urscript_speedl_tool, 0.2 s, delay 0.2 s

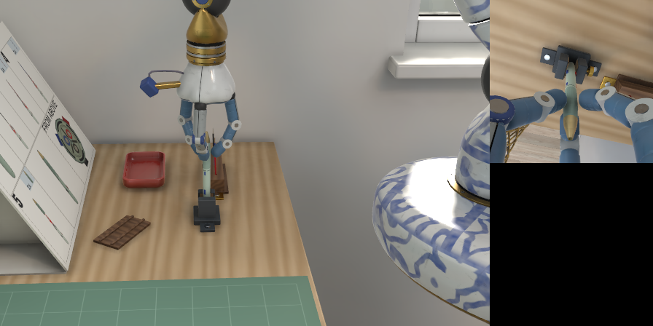R -52 491 1069, 0 100 0, 17 0 99, 14, tips 0 -13 144, 12 9 146, -15 6 145. Camera 616, 1 43 90, 100 -2 0

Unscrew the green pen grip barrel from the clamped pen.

speedl(in_tool([-0.003, -0.003, 0.002, 0.02, -0.03, 2.08]), a=5)
rq_move(231)
set_thumb([0.000, 0.000, 0.000])
set_index([0.000, 0.000, 0.000])
set_middle([0.000, 0.000, 0.000])
